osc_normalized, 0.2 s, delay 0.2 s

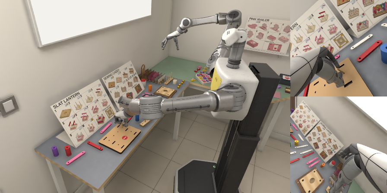R 413 -534 1217, 0 0 -100, 100 0 0, 104, tips 9 -10 133, 25 112 135, 7 113 135, -11 113 131. L 689 57 844, 4 -2 -100, -93 37 -4, 6, tips 17 -34 122, 19 -67 123, 7 -47 80, -11 -43 71. Base. Camera 384 1064 1720, 12 -84 -52, -99 -16 2

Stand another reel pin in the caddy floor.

[0.002, 0.000, 0.000, 0.000, 0.000, 0.000, -1.00, 0.000, 0.000, 0.000, 0.000, 0.000, 0.000, 0.000, 0.000, 0.000, 0.000, 0.000, 0.000, -0.005, -0.001, 0.094, 0.000, 0.000, 0.000, 0.89, 0.000, 0.000, 0.000, 0.000, 0.000, 0.000, 0.000, 0.000, 0.000, 0.000, 0.000, 0.000, 0.000, 0.000, 0.000]
